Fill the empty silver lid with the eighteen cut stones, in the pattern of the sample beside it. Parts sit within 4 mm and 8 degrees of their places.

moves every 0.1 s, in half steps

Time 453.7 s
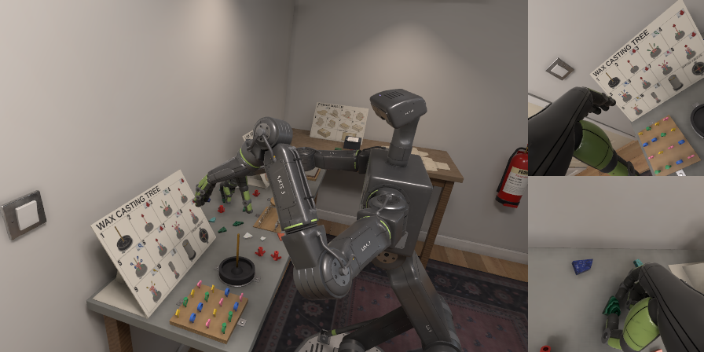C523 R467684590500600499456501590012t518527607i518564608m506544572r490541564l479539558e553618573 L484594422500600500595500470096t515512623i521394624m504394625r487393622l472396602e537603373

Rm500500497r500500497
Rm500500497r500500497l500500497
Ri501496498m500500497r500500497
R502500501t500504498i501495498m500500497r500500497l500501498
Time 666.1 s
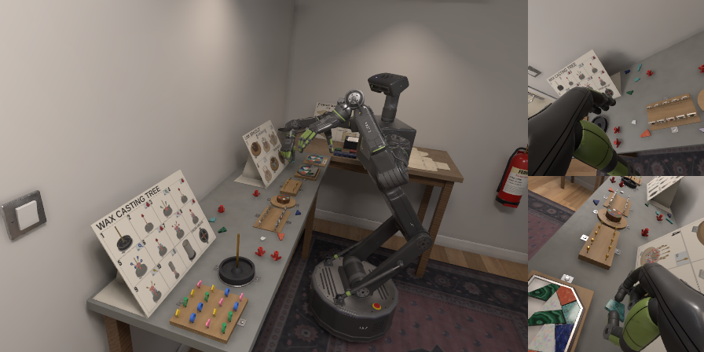C523 R555666692522597489456499410007t518531607i518561608m506545563r490543556l478542551e615616761 L556593541500600500600500501096t515512623i521394624m504394625r487393622l472396602e620604510

B480453485
B483458487
B485464489
B488471492
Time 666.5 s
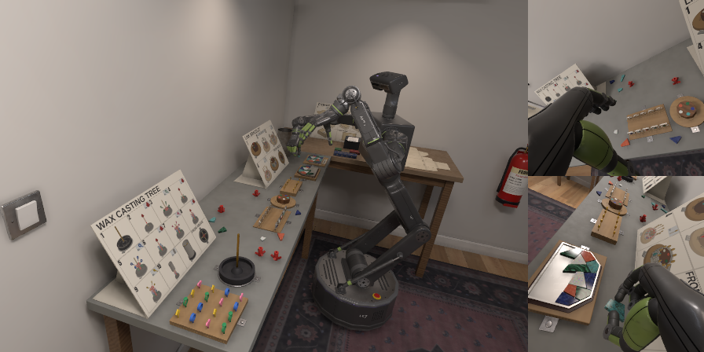C523 R565666716521597488453499412007t518531607i518561608m506545563r490543556l478542551e628616781 L560594564500600500600500497096t515512623i521394624m504394625r487393622l472396602e623604531

B491478493
B494486495
B497494498
hold
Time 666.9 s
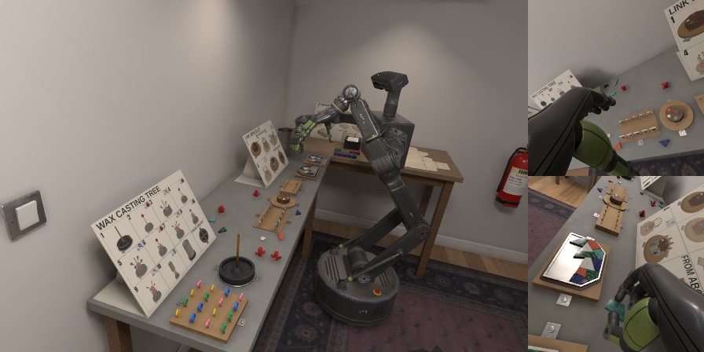C523 R569666724521597487451499413007t518531607i518561608m506545563r490543556l478542551e633616789 L562594572500600500600500495096t515512623i521394624m504394625r487393622l472396602e625604538

hold
hold
hold
hold
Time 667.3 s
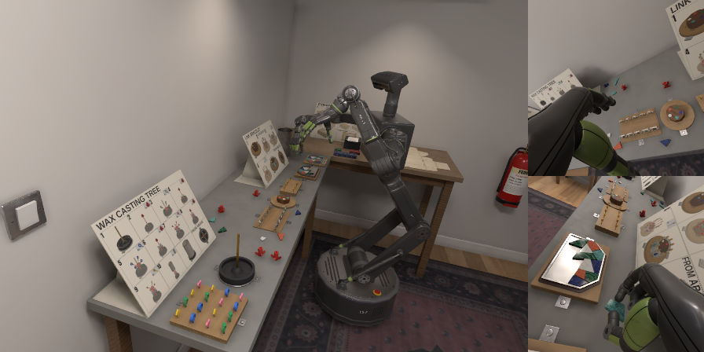C523 R569666723521597488451500413007t518531607i518561608m506545563r490543556l478542551e633616788 L562594571500600500600500495096t515512623i521394624m504394625r487393622l472396602e625604538

hold
hold
hold
R504502493500492500500
